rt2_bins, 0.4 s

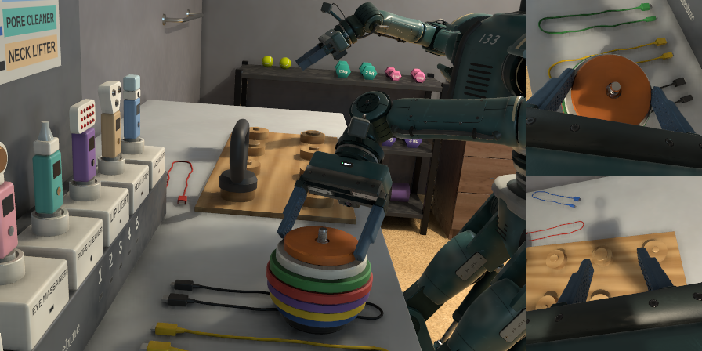R 455 -353 246, 79 6 -61, 8 -100 0, 60. L 464 516 118, 37 63 -69, 87 -50 0, 101. Base. Camera 554 1247 434, -1 -95 -30, -100 -1 6

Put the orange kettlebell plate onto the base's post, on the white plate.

0 128 128 128 128 128 128 116 128 128 127 128 128 128 0 128 128 128
